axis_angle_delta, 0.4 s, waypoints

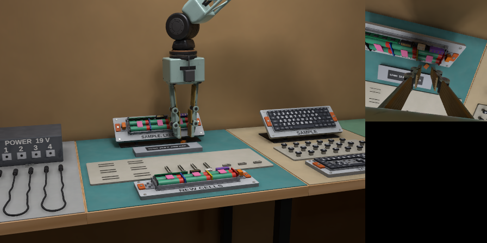R 684 -589 53, -1 2 -100, -100 -8 1, 34. Base. Camera 1064 738 421, -26 -93 -24, -96 27 0

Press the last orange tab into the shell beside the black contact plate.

position: 0.1 -0.1 -0.4; rotation: -0.85 -0.50 -0.16 1.4
